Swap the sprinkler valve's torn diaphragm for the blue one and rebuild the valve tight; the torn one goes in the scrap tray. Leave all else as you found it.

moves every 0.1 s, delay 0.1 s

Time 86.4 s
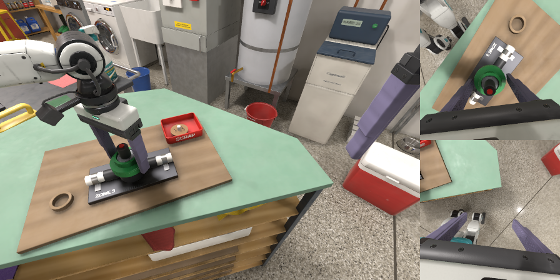C545 R572557295500600500600500492128e619490236 L451601328500600500406500535093e390529285

L500500500500445500500e499497499
L500500500500445500500
L500500500500445500500
L500501499500445500500e500496499
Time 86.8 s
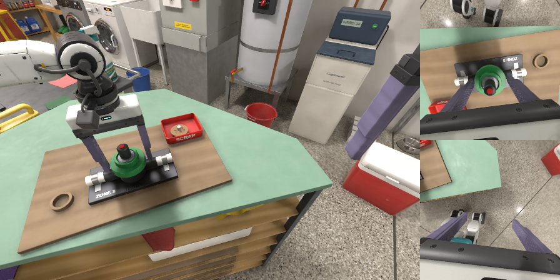C545 R572557295500600500600500492128e619490236 L451601328500600500411499454093e390528285

L500500499500445500500
L500499500501445500500
L500500500500445500500e500495499
L500501500500445499500
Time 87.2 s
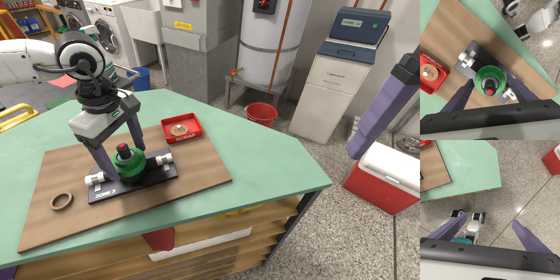C545 R572557295500600500600500492128e619490236 L451601328500600500474500403093e390527285

L500500501500445499500
L500500500500445500500
L500500500500444500500
L500500500500445500500e501496500
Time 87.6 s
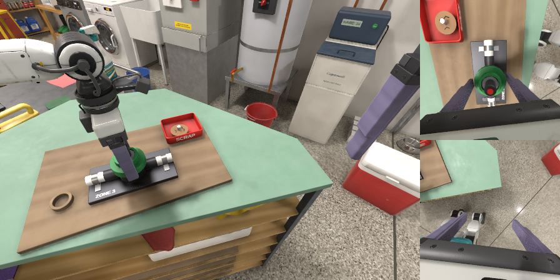C545 R572557295500600500600500492128e619490236 L451601328500600500555500416093e390526284

L500500500500445500500
L500499500500445500500
L500500500500445500500e501495499
L500500500500445500500
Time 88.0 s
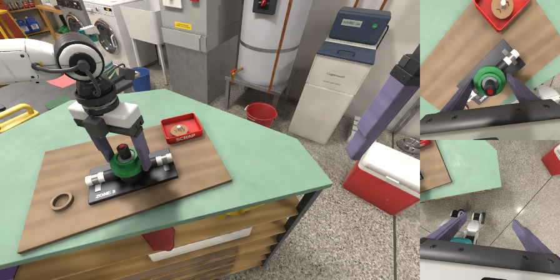C545 R572557295500600500600500492128e619490236 L451601328500600500599500484093e390525284

L501500500500445500500
L500500500500445500500
L500500500500445500500e502494500
L500500500500445500500
